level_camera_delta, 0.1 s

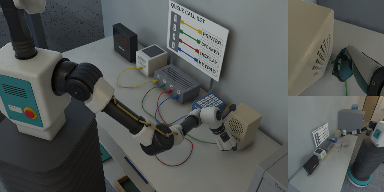R 390 1090 926, 19 87 45, 54 29 -79, 1, tips 16 35 106, 19 55 108, 7 46 62, -10 43 56, -22 42 51. Base. Camera 1119, 0 65 76, 100 0 0

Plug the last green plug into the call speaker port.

R502498503500500500499t503511495i502488493m500500500r500500500l500500500 B500500500
